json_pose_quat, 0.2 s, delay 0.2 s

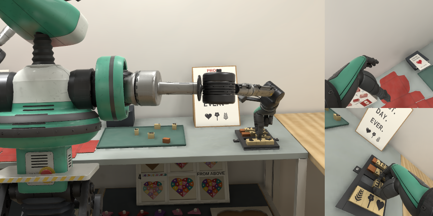R 385 -706 33, 4 4 -100, 100 0 4, 10, tips 15 31 124, 15 66 126, 7 45 63, -10 42 56, -22 41 51. L 587 51 401, 0 0 -100, -100 0 0, 96, tips 15 12 123, 21 -106 124, 4 -106 125, -13 -107 122, -28 -104 102. Base. Camera -1196 -367 551, 97 2 -25, 1 -100 -4
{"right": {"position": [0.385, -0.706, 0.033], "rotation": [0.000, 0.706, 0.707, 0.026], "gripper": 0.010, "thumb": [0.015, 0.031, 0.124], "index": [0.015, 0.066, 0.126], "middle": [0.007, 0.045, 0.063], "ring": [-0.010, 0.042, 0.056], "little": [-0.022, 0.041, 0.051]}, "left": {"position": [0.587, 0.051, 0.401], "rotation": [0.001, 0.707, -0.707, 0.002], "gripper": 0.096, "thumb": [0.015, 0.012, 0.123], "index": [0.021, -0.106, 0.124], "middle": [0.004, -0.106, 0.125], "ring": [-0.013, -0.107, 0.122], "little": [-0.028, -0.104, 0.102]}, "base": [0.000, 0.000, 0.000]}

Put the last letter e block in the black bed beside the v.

{"right": {"position": [0.386, -0.709, 0.033], "rotation": [-0.004, 0.706, 0.708, 0.029], "gripper": 0.000, "thumb": [0.016, 0.041, 0.121], "index": [0.017, 0.053, 0.122], "little": [-0.021, 0.041, 0.052]}}
